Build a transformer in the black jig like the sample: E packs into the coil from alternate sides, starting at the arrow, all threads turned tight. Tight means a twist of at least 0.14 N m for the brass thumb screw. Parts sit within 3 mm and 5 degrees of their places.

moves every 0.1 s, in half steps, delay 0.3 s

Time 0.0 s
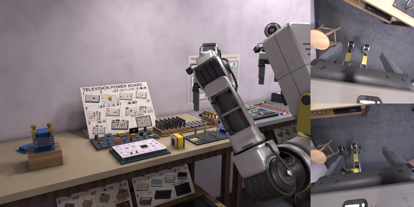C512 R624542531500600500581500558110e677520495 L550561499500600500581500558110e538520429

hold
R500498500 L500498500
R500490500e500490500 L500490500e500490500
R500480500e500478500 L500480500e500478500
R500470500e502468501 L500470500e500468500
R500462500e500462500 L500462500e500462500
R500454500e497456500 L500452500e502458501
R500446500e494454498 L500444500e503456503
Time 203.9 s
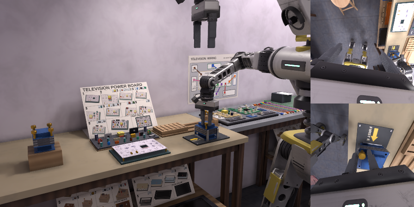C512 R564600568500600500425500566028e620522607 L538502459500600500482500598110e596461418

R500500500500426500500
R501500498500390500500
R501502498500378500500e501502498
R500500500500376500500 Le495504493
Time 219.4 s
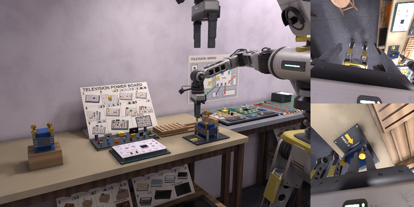C512 R555595586500600500486500599018e620518607 L538502459500600500482500598110e595462418

R500510500
R500510500
R500508500
R500506500
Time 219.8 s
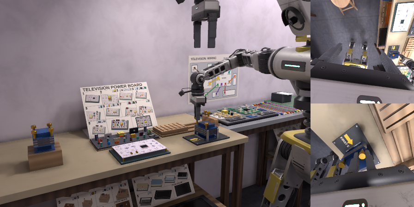C512 R555598586500600500486500599018e619518607 L538502459500600500482500598110e595462418

hold
hold
hold
R500502500500550500500
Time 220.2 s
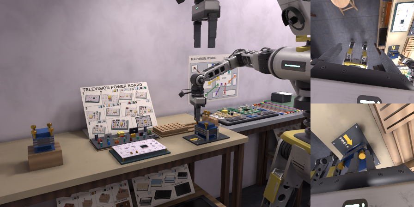C512 R555599586500600500486500599018e619518607 L538502458500600500482500598110e595462418

R498502499500600500500e499504502
R498502499500622500500
R500502500500624500500
R500502500500624500500
R500502500500624500500e500506500 Le500498500
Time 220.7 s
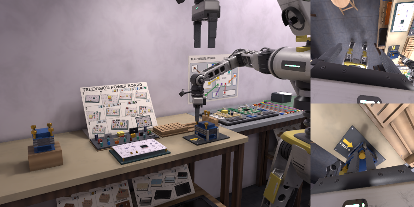C512 R555599586500600500521500598018e619519607 L538502458500600500482500598110e595462418

R500502500500626500500
R500502500500626500500
R500502500500624500500
R500502500500622500500
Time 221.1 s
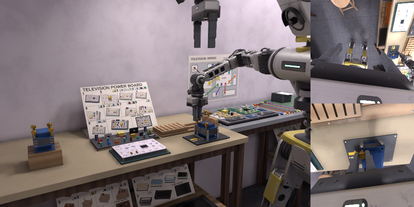C512 R555599586500600500589500545018e619519607 L538502458500600500482500598110e595462418

R500502500500624500500e500506500 Le500498500
R500502500500624500500
R500502500500624500500
R500502500500624500500
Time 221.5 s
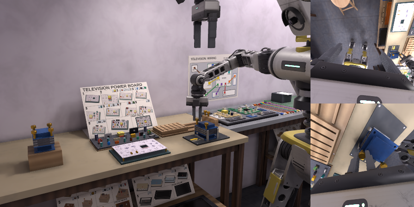C512 R555599586500600500591500458018e619519607 L538502458500600500482500598110e595462418

R500502500500624500500
R500502500500624500500
R500502500500624500500e502504501
R500502500500624500500
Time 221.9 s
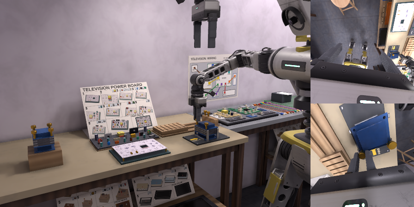C512 R555599586500600500523500403018e619519607 L538502458500600500482500598110e595462418

R500502500500622500500
R500502500500622500500
R498502499500624500500e502504501 Le500498500
R498502499500624500500
